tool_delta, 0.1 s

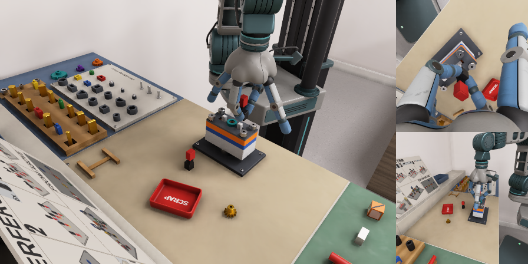R 122 388 607, 0 100 0, -65 0 -76, 10, tips 0 -13 156, 108 0 151, 0 16 157, -98 0 156. Base. Camera 537, 2 60 80, 100 -3 0

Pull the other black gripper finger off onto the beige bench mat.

R526513504500500494490t500526482i500500500m500460467r500500500 B500500500
